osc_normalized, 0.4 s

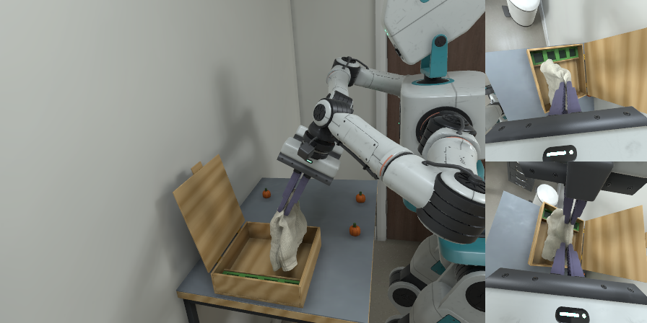R 393 281 200, 38 52 -76, 88 5 47, 7. L 390 364 198, 47 3 -88, 88 5 47, 6. Base. Camera 120 1075 609, 43 -83 -34, -90 -41 -14

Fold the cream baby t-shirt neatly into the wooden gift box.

[0.161, 0.004, 0.063, 0.007, -0.125, 0.002, 0.89, 0.164, 0.005, 0.063, 0.006, -0.117, -0.002, 0.89, 0.000, 0.000, 0.000]
